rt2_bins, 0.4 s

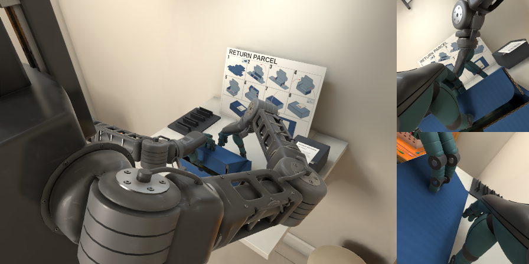R 585 16 876, 0 0 -100, 8 100 0, 94, tips 15 -8 124, 21 101 126, 4 101 126, -12 102 122. L 469 36 924, 48 -1 -88, -88 2 -48, 42, tips 14 -19 124, 21 -76 125, 4 -76 125, -13 -74 122. Base. Camera -43 -448 1525, 58 57 -58, 66 -74 -8

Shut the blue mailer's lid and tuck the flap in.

0 128 128 129 128 128 128 6 128 128 128 128 128 128 128 128 128 128 128 128 113 128 128 129 181 128 188 128 127 128 128 129 127 128 129 128 128 128 128 128 128 128
